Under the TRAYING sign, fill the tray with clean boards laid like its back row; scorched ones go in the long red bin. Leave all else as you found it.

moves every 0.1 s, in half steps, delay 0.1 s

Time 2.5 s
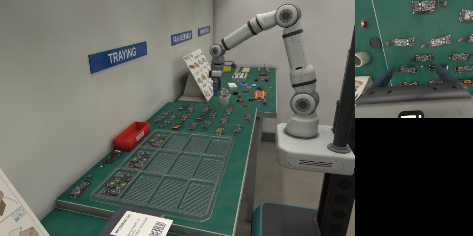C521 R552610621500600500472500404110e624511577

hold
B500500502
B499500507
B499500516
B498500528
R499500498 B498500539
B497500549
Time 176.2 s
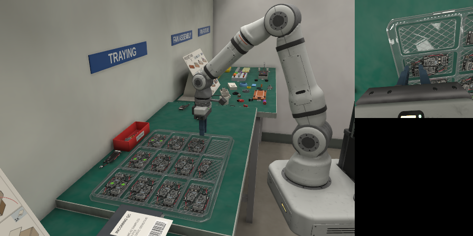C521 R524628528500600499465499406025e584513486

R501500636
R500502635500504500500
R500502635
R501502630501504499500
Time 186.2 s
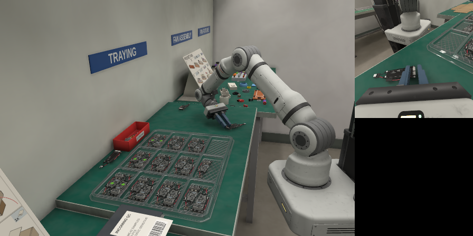C521 R557634557545550425414500449018e570550536

hold
R501500501500500500488
hold
hold
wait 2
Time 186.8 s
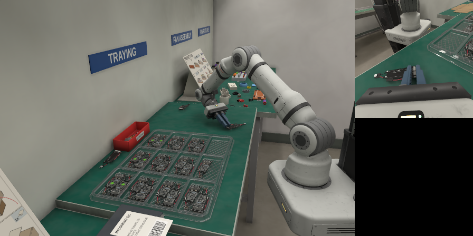C521 R557634557545550425414500449006e570550536

hold
R499500499500500500497
hold
R500498500501500501500
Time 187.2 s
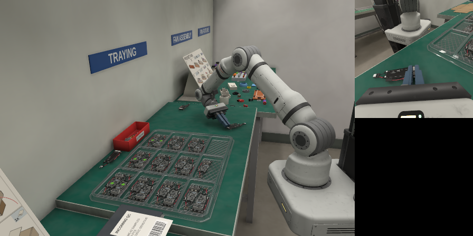C521 R557634557545550425414500449005e570550536

R497492503514500509507
R491484508529498517500
R485480511545498527500
R481482517558498534500
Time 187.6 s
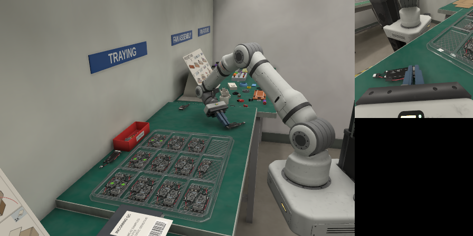C521 R556633558542559430414500448005e572545533

R476486521567498542500
R473488524574496546500
R472494525577496547500
R472498528577498549500
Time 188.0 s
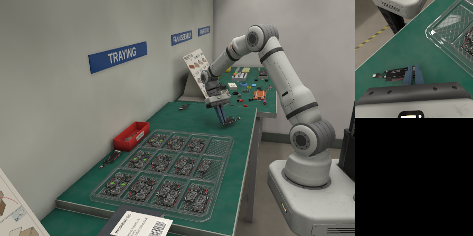C521 R551630561522591465416500446005e581526516

R470504532577498549500
R468508534577498549500
R466514534574498549500
R467516535571498546500
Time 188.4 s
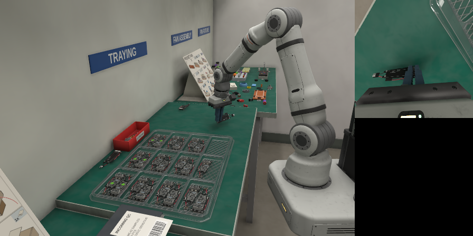C521 R545630567489598517417500445005e592514497

R471518534566498543500
R472520528559498539500
R478520523548500532500
R482518519536500525500
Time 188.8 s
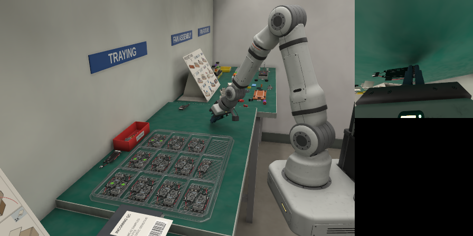C521 R539633573462573556417500444005e592514497

R489510512520500514500
R497504505508500506500
hold
hold
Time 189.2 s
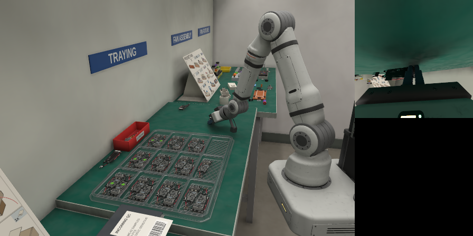C521 R537636576454558567417500444005e587518503

hold
R500500500500500500519
hold
hold
hold
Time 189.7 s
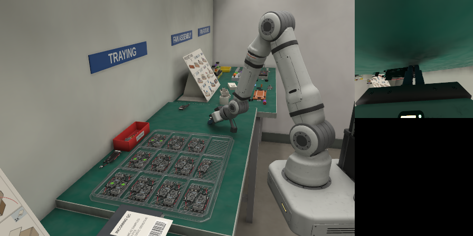C521 R537636576454558567417500444009e587518503

hold
hold
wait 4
R501500499
R506498492
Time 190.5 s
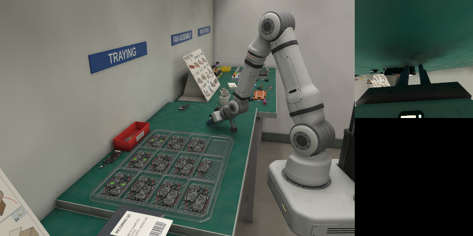C521 R537636576454558567417500444024e587518503

R512496484
R515494478
R515494475
R515494478
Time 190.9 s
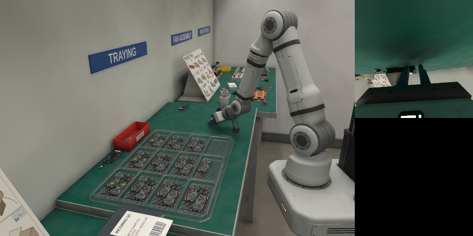C521 R539635573454558567417500444024e588516501

R511492485496500496500
R504490496484500488500
R498486504469500480500
R500484508455500471500
